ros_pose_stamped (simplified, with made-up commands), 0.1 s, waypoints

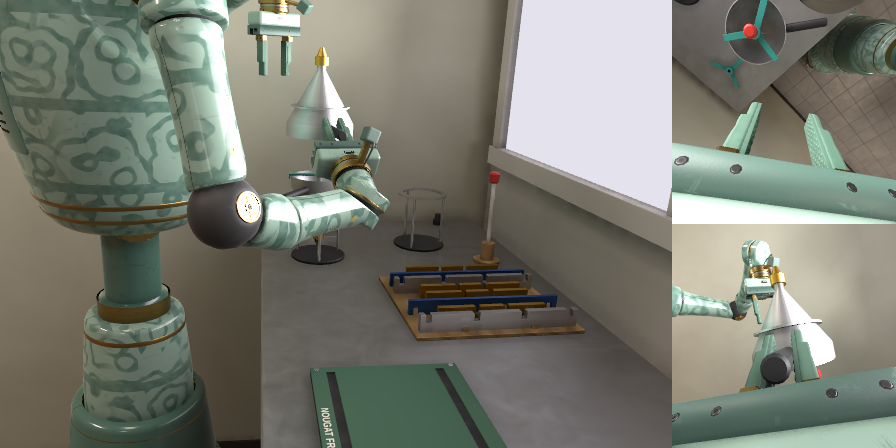R 362 -81 347, 24 83 51, 96 -28 0, 18. L 379 200 437, 0 0 -100, -98 -18 0, 50. Base. Camera -220 -1004 473, 52 81 -28, 84 -53 3
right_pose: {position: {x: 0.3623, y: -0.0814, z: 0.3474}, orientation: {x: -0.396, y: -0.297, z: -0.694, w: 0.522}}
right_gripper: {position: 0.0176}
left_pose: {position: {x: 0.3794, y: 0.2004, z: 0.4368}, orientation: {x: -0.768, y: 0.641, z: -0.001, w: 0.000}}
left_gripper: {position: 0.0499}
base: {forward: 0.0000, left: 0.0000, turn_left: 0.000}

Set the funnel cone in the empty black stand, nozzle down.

right_pose: {position: {x: 0.3619, y: -0.0816, z: 0.3481}, orientation: {x: -0.395, y: -0.299, z: -0.695, w: 0.521}}
right_gripper: {position: 0.0000}
left_pose: {position: {x: 0.3785, y: 0.2001, z: 0.4370}, orientation: {x: -0.768, y: 0.641, z: -0.005, w: 0.001}}
base: {forward: 0.0103, left: 0.0093, turn_left: 0.133}
